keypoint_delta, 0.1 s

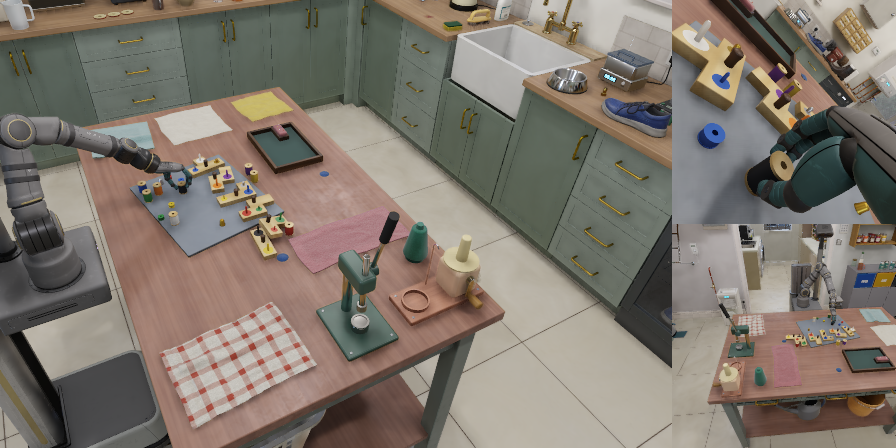R -479 1044 1397, 20 98 5, 94 -20 28, 23, tips 13 22 104, 20 57 105, 5 56 105. Base. Camera 1084, 2 65 76, 100 -4 0

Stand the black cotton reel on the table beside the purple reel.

R500500500515496505486502496t500506499i500497499m500496499 B500500500
